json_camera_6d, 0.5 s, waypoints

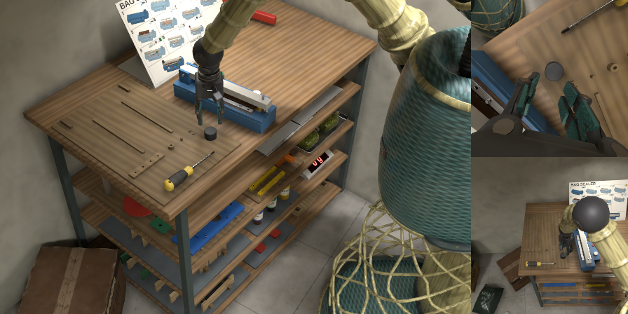R -77 -127 1849, -1 71 70, -100 5 -6, 46. Base. Camera 1276, 0 -71 -70
{"arm": {"position": [-0.077, -0.127, 1.849], "rotation": [0.075, 0.701, -0.709, -0.997, 0.048, -0.059], "gripper": 0.046}, "base": [0.000, 0.000, 0.000]}

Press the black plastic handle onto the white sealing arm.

{"arm": {"position": [-0.076, -0.082, 1.854], "rotation": [0.076, 0.695, -0.715, -0.997, 0.049, -0.058], "gripper": 0.046}, "base": [0.000, 0.000, 0.000]}
